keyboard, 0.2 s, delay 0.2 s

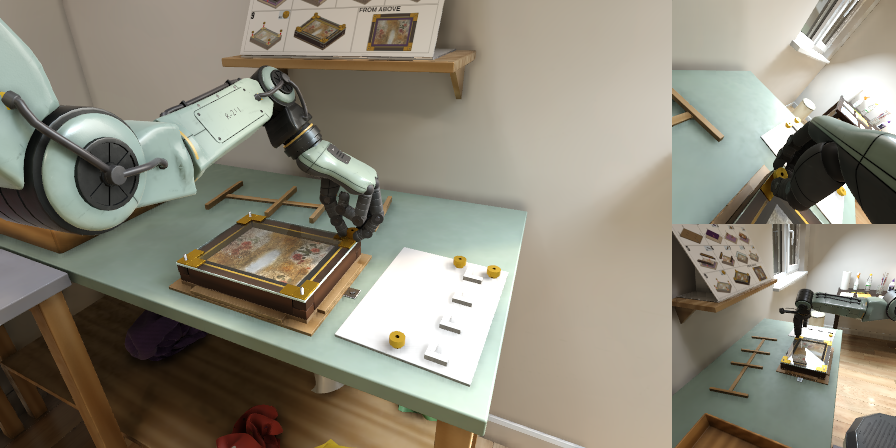R 16 340 635, 1 100 0, 98 -1 -20, 10, tips 20 41 148, 31 70 150, 8 69 150, -13 52 67. Base. Camera 411, -2 46 89, 100 3 0

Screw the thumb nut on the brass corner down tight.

> a1 f1 w1 e9 x10
